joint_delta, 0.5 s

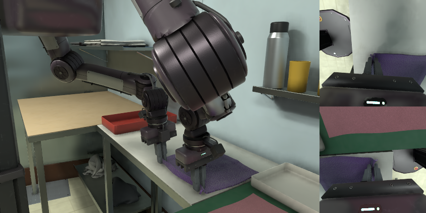R joints -5 44 -33 102 -49 -53 11, 329 -233 15, 12 0 -99, -97 19 -12, 8. L joints 21 9 -60 77 -51 -64 7, 365 -44 15, 10 -6 -99, 97 -19 11, 6. Torso joints 871. Base. Camera -168 -621 388, 65 72 -24, 74 -67 0

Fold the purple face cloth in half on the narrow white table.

R488527464520611501451498 L517535434533587523486494 B500500500
